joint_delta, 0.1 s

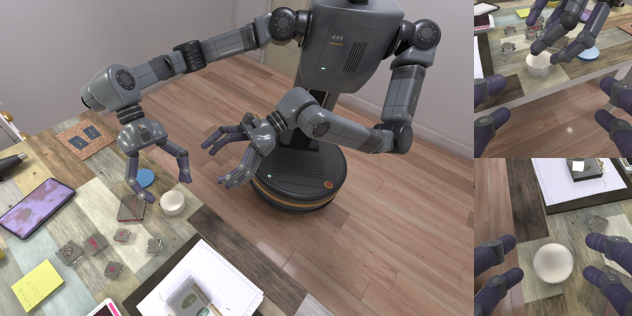R joints 35 68 -15 73 -80 80 -144, 702 -476 84, 47 48 -74, 71 -71 0, 79, tips 22 -51 176, 22 47 176, -22 47 176, -22 -47 176. L joints 49 -3 -50 89 -145 60 -85, 606 -362 84, 46 -73 -50, -84 -54 0, 108, tips 22 63 176, 22 -64 176, -22 -63 176, -22 63 176. Torso joints 398. Camera 1015 -267 609, -64 -7 -77, -15 99 4

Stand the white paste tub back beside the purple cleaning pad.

R503497499498500501497502t500501500i500503500m500503500r500497500 Lt500500500i500499500m500500500r500500500
